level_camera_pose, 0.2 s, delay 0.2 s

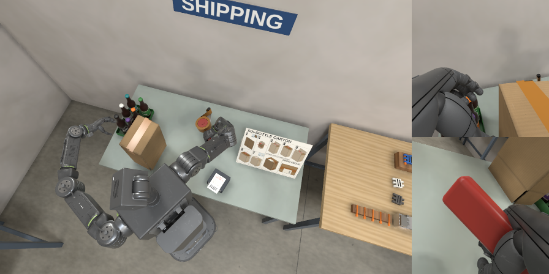R 22 1567 656, 1 99 -13, -96 -2 -28, 0, tips 0 29 98, 16 28 67, 4 26 67, -8 22 66, -17 32 69. L -533 1228 601, 63 78 1, -17 15 -97, 64, tips 12 -1 105, 18 -78 105, 3 -77 105, -10 -78 102, -23 -79 90. Base. Camera 2370, 0 91 40, 100 0 0
R505892414501599487404498472000t500500500i500500500m500500500r500500500l500500500 L367807400563578501483515403064t500500500i500500500m500500500r500500500l500500500 B500500500

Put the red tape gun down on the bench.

R505904414500599489404498473000t500506499i500500495m500500495r500499490l503500498 Lt499500500r499500500
